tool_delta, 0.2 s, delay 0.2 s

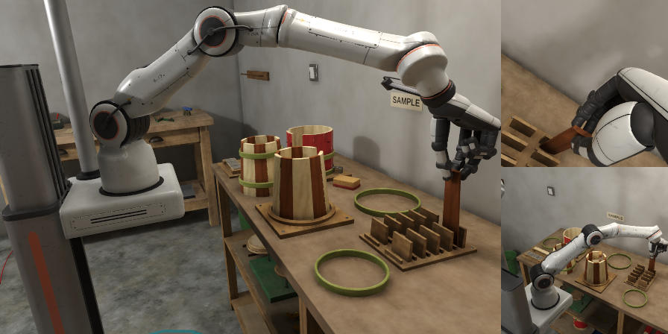R 448 294 802, 0 100 0, 96 0 28, 10, tips 21 51 177, 34 81 178, 9 82 178, -14 57 94, -31 56 85. Base. Camera 494, -2 30 95, 100 8 0

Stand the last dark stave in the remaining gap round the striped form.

R500500500500500500490t501507498i499495499m500496499r500501498l501500499
